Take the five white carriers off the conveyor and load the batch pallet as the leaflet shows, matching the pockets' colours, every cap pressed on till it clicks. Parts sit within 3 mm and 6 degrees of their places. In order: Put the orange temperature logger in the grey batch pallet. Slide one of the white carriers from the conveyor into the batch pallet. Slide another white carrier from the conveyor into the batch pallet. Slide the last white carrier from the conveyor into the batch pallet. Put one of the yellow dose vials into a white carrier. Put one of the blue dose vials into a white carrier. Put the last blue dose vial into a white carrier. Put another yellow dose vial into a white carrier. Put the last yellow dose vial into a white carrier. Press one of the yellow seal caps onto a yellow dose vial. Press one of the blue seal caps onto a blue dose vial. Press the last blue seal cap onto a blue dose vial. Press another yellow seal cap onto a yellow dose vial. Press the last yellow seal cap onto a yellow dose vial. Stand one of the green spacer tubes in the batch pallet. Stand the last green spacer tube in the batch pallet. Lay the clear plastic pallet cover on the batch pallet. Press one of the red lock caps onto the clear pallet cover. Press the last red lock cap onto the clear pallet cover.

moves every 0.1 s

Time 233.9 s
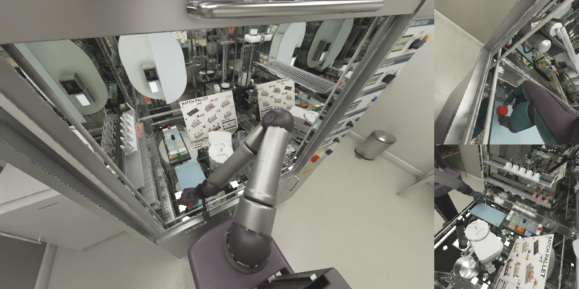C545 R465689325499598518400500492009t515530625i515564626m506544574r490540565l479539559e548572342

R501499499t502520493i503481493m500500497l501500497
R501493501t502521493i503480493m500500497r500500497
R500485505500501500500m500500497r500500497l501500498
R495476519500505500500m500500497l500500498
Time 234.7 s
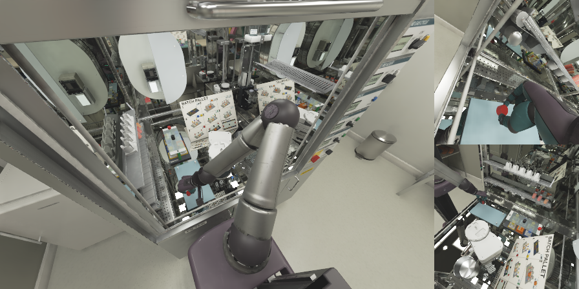C545 R461679340501598517400500504008t515530624i515563625m507544566r491540559l479540554e542558333

R474478569500518501500m500500497l500501498
R474479570500518501500m500501498r499501498
R474480570500518500500
R474480570501519500500m500501499r499501499l500501499
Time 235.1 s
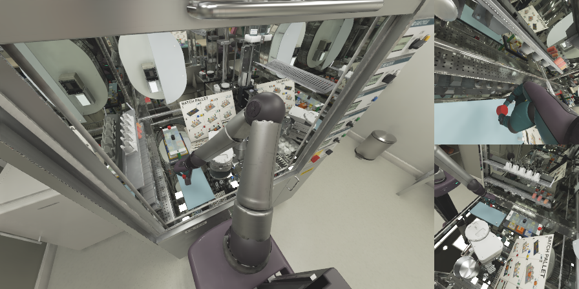C545 R453673361504599516403500523009t515530624i515563625m507545563r490541557l479541552e528552329

R474479570501519500500
R474479570501519500500e430495484
R474478570501518500500r500502499e428500484
R474478568501517500500e429507486
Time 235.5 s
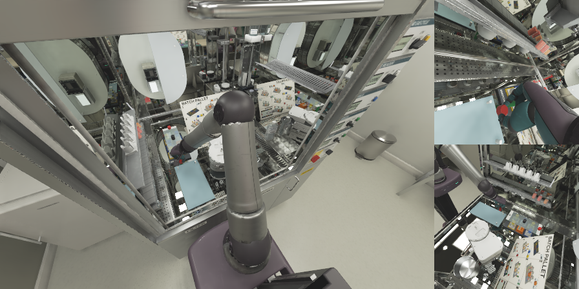C545 R446668381507599515408501540009t515530624i515563625m507545563r490542556l478542551e507550325

R476480562502516500500e436513489
R481486548502513500500e451515494
R488493533e467514498
R494498518501505500500e482509501
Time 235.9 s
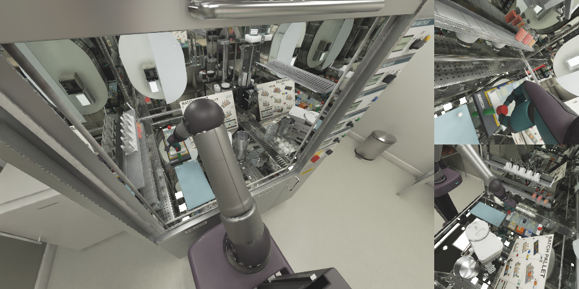C545 R438663400510599514417500555009t515530624i515563625m507545563r490543556l478542551e491553322

Re492505502
hold
hold
hold
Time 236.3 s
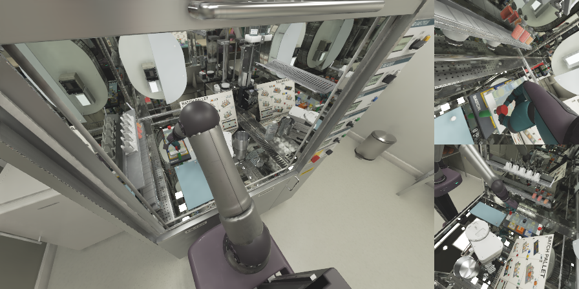C545 R437663403510598514418500557009t515530624i515563625m507545563r490543556l478542551e489555322

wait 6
R502499500
hold
hold
hold
R502500499501500501500
R502501499
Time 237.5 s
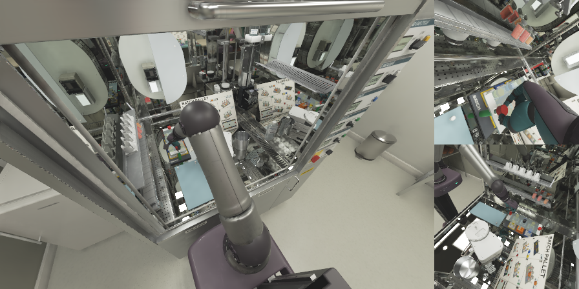C545 R438663403510598514418500557009t515530624i515563625m507545563r490543556l478542551e489555323

R502505499
R502508499501500501500
R501512499
R501513499
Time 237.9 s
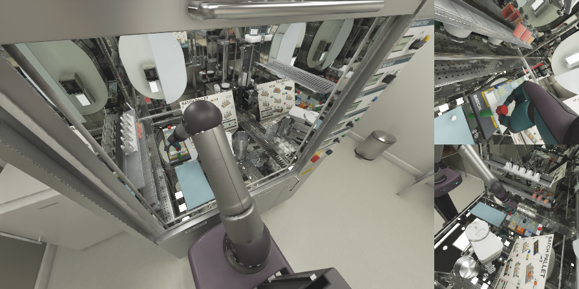C545 R438665403509598515418499557009t515531624i515563625m507545563r490543556l478542551e491555325

R501513499
R502511500
R502509500
R502507500
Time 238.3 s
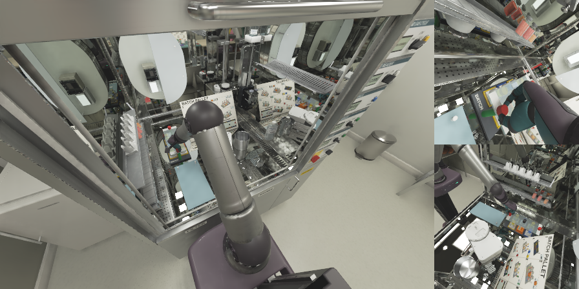C545 R437668403509598516418498557009t515531624i515563625m507545563r490543556l478542551e491557327

R502502500
R502496500
R502495500
hold
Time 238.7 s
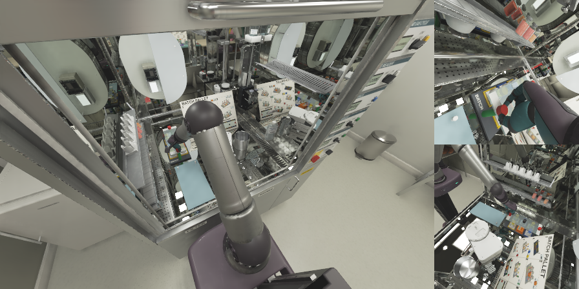C545 R437668403509598515418498557009t515530624i515563625m507545563r490543556l478542551e491557326

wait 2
R502498500t501515495i502485495
Rt500505499i501495499
Rt500499500i500501500
R502497500t500497500i500503500
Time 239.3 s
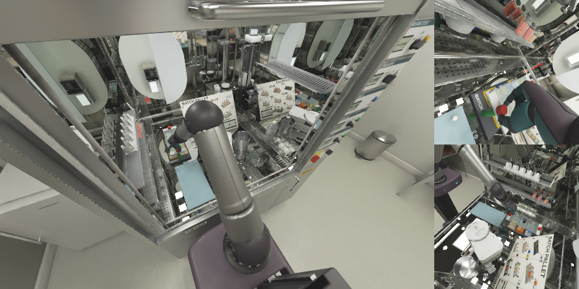C545 R438667403509598516418498557011t516529625i515565626m507545563r490543556l478542551e492556326

R502492499t500495500i500505500
R503485495t499483499i500516499m500498503r500498504l501498502
R507474484t500486500i500514500m500499506l501498505
R513466472t500491500i500509500r500498507l500499504
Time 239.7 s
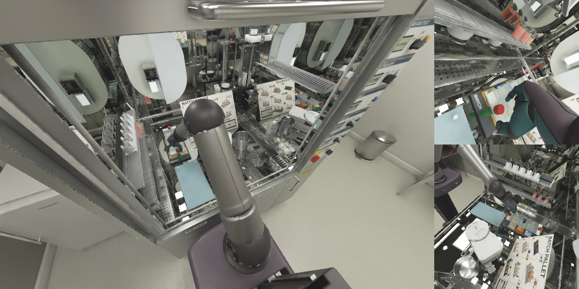C545 R439662400509598516418498557032t515515624i515579625m507544567r490541559l479540554e492554323

R520461459t500498500m499500506r500500504l500499503
R525461450m499500506r500500502e521463451
R527463445r500500502l500500502e523465446
R528465442r500500502l500500502e525468443
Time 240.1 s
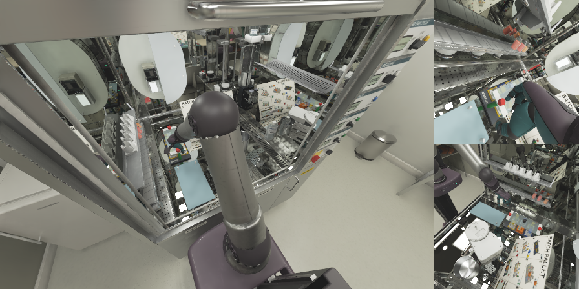C545 R446650386509598516418498557033t515514624i515580625m506544573r490541563l478539557e498542309

R528468443r500500502e526472442
R527470446499500500500r500500502l501500502
R522476456
R516483468r500499501
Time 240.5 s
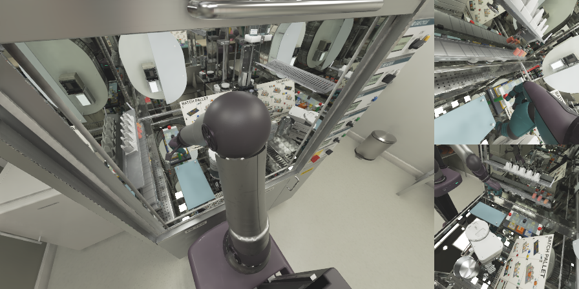C545 R453641370508598516418498557033t515514624i515580625m506544574r490541565l479539559e507534292

R510490482
hold
hold
hold
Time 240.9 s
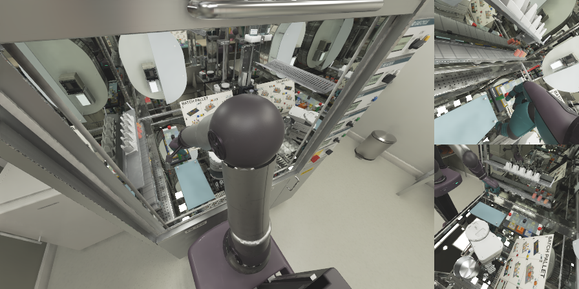C545 R454639367509598516418498557033t515514624i515580625m506544574r490540566l479539559e509532287

hold
hold
hold
hold
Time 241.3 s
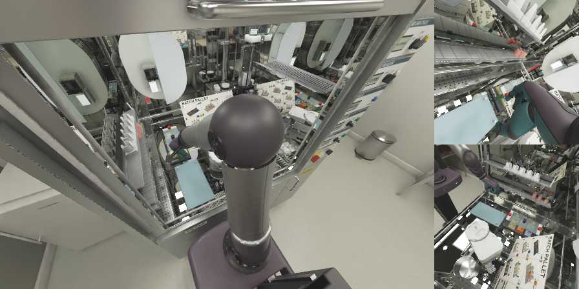C545 R455639367509598515418498557033t515514624i515580625m506544574r490540566l479539559e509532287

R501500499
hold
hold
hold
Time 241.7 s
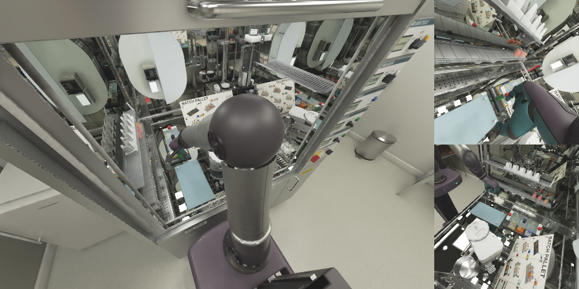C545 R454639367509598515418498557033t515514624i515580625m506544574r490540566l479539559e509532287

done
